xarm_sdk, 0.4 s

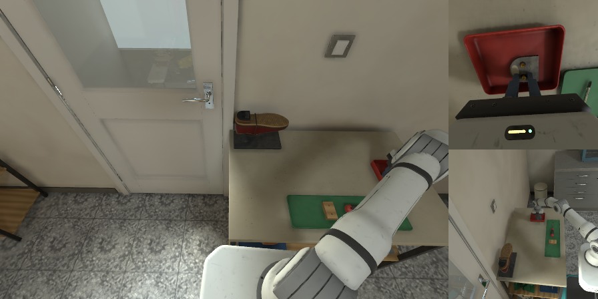R 561 -524 27, -1 0 -100, -100 -5 1, 18. Base. Head 5 50. Camera 0 156 820, 64 5 -77, 8 -100 0
arm.set_servo_cartesian([560.8, -523.6, 27.1, 179.7, 0.3, -86.9])
arm.set_gripper_position(140)
base.move(0.0, 0.0, 0.0)
head.move(4.6, 50.4)

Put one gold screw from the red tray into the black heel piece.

arm.set_servo_cartesian([560.2, -523.9, 27.2, 179.7, 0.3, -86.9])
arm.set_gripper_position(98)
base.move(0.1, 0.0, 0.0)
head.move(4.7, 50.3)
